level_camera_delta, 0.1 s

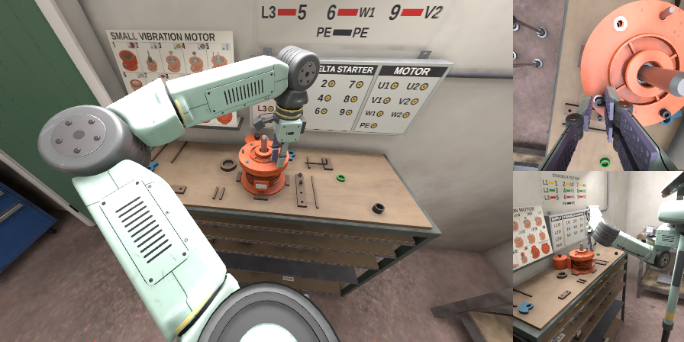R 70 331 405, -4 100 5, -11 -5 99, 16. Base. Head 9 43. Camera 494, 0 68 73, 100 0 0

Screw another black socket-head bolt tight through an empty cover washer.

R499500500498542502492
